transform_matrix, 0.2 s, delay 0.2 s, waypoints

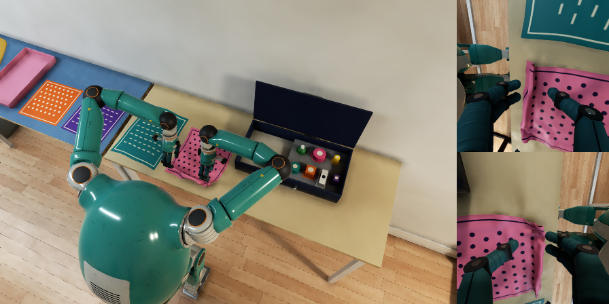R 356 -112 72, -24 0 -97, -97 -1 24, 43, tips 0 -32 146, 12 28 147, -12 28 147. L 355 63 72, -24 0 -97, 97 0 -24, 43, tips 0 33 146, 12 -27 146, -12 -27 146. Base. Camera -164 -481 1329, 45 23 -87, 38 -92 -4
right matrix: 0.010 -0.970 -0.241 0.356 -1.000 -0.011 0.001 -0.112 -0.004 0.241 -0.970 0.072; gripper: 0.043; thumb: 0.000 -0.032 0.146; index: 0.012 0.028 0.147; middle: -0.012 0.028 0.147
left matrix: -0.001 0.970 -0.244 0.355 1.000 0.000 -0.005 0.063 -0.005 -0.244 -0.970 0.072; gripper: 0.043; thumb: 0.000 0.033 0.146; index: 0.012 -0.027 0.146; middle: -0.012 -0.027 0.146
base: 0.000 0.000 0.000

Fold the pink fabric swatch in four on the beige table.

right matrix: 0.009 -0.998 -0.066 0.402 -1.000 -0.009 -0.002 -0.178 0.001 0.066 -0.998 0.104; gripper: 0.041; thumb: 0.000 -0.030 0.145
left matrix: -0.001 0.989 -0.149 0.402 1.000 0.001 0.000 0.010 0.000 -0.149 -0.989 0.104; gripper: 0.041; thumb: 0.000 0.030 0.146; index: 0.012 -0.028 0.146; middle: -0.012 -0.028 0.146
